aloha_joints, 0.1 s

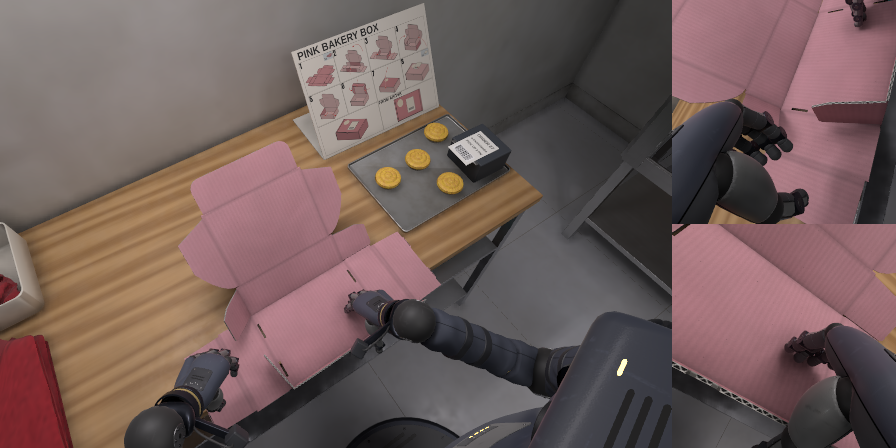R joints 5 14 -39 125 -3 -94 42, 395 -60 826, -9 8 -99, 100 1 -9, 96, tips 15 -8 123, 21 106 124, 4 103 126, -13 107 121, -28 104 102. L joints 5 39 0 128 58 -86 -13, 420 238 919, 0 0 -100, -72 69 0, 39, tips 15 -20 125, 21 -74 125, 4 -74 125, -12 -74 122, -27 -77 109. Torso joints 711. Base. Camera 173 154 1728, 45 -29 -84, -54 -84 0
[0.080, 0.687, -0.008, 2.239, 1.009, -1.506, -0.228, 0.40, 0.015, -0.020, 0.125, 0.021, -0.074, 0.125, 0.004, -0.074, 0.125, -0.012, -0.074, 0.122, -0.027, -0.077, 0.109, 0.095, 0.240, -0.676, 2.185, -0.057, -1.638, 0.733, 1.00, 0.015, -0.008, 0.123, 0.021, 0.106, 0.124, 0.004, 0.103, 0.126, -0.013, 0.107, 0.121, -0.028, 0.104, 0.102, 0.711, 0.000, 0.000, 0.000]

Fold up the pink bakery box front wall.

[0.080, 0.687, -0.008, 2.240, 1.009, -1.506, -0.228, 0.40, 0.016, -0.020, 0.125, 0.021, -0.074, 0.126, 0.004, -0.073, 0.125, -0.013, -0.074, 0.122, -0.027, -0.077, 0.109, 0.124, 0.232, -0.651, 2.175, -0.023, -1.662, 0.716, 0.99, 0.015, -0.006, 0.124, 0.021, 0.106, 0.124, 0.004, 0.102, 0.126, -0.013, 0.107, 0.121, -0.028, 0.104, 0.102, 0.711, 0.000, 0.000, 0.000]
